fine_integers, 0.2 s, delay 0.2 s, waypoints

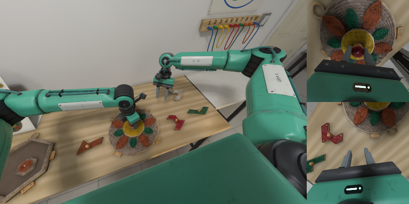R 520 -213 898, -28 21 -94, 59 81 1, 40. L 421 -13 857, 0 0 -100, -95 -31 0, 38. Base. Camera 129 -27 1343, 62 -22 -75, -33 -94 0
51989,-21324,89799,-8717,-26629,-1630,3962,42066,-1265,85743,25419,-18441,-9,3779,0,0,0

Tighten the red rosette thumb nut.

52032,-21256,89840,-8770,-26577,-1603,3962,42049,-1272,85763,25430,-18415,6,6979,0,4,-5
